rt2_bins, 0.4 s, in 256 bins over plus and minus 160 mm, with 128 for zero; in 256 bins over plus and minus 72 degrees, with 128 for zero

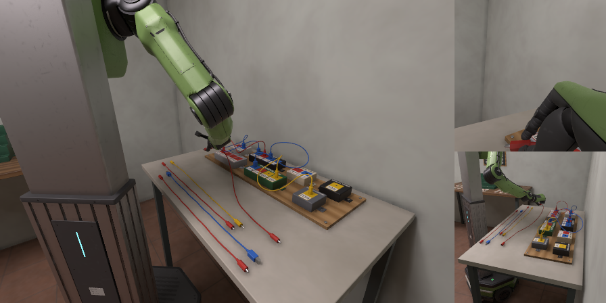R 348 -286 921, 48 44 -76, 88 -24 42, 4, tips 14 29 124, 18 50 125, 7 45 63, -10 38 58. Base. Camera -600 -460 1258, 93 9 -36, 8 -100 -2

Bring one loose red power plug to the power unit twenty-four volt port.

0 136 42 147 99 126 155 255 128 128 128 128 128 128 128 128 128 128 128 128 128 128 128
